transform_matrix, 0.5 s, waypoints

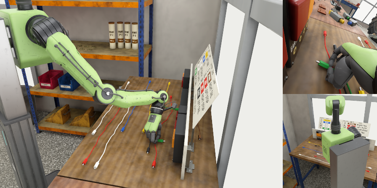R 383 -498 -5, 5 -17 -99, -97 -26 0, 0, tips 18 40 105, 22 55 106, 7 45 63, -10 42 56. Base. Camera -270 -1128 697, 59 68 -44, 75 -66 0
matrix: 0.256 -0.965 0.045 0.383 -0.951 -0.260 -0.166 -0.498 0.172 -0.001 -0.985 -0.005; gripper: 0.000; thumb: 0.018 0.040 0.105; index: 0.022 0.055 0.106; middle: 0.007 0.045 0.063; ring: -0.010 0.042 0.056
base: 0.000 0.000 0.000

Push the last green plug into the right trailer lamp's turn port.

matrix: 0.258 -0.965 0.045 0.384 -0.951 -0.262 -0.166 -0.498 0.172 0.000 -0.985 -0.006; thumb: 0.019 0.049 0.100; index: 0.021 0.047 0.102; ring: -0.010 0.042 0.057
